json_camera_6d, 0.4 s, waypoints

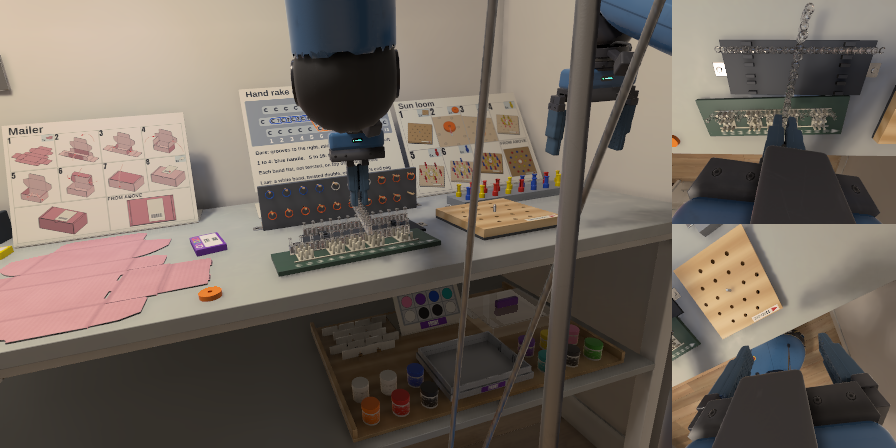R 425 -136 643, 9 91 42, 100 -7 -5, 94. L 43 -48 701, 8 96 28, 99 -10 6, 7. Base. Camera 250, -8 -96 -28
{"right": {"position": [0.425, -0.136, 0.643], "rotation": [0.011, -0.419, 0.908, 0.996, -0.073, -0.045], "gripper": 0.094}, "left": {"position": [0.043, -0.048, 0.701], "rotation": [-0.083, -0.276, 0.958, 0.993, -0.099, 0.058], "gripper": 0.007}, "base": [0.000, 0.000, 0.000]}

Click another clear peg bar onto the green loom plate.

{"right": {"position": [0.425, -0.136, 0.643], "rotation": [0.011, -0.419, 0.908, 0.996, -0.073, -0.045], "gripper": 0.094}, "left": {"position": [0.043, -0.045, 0.685], "rotation": [-0.571, -0.188, 0.799, 0.817, -0.224, 0.531], "gripper": 0.005}, "base": [0.000, 0.000, 0.000]}
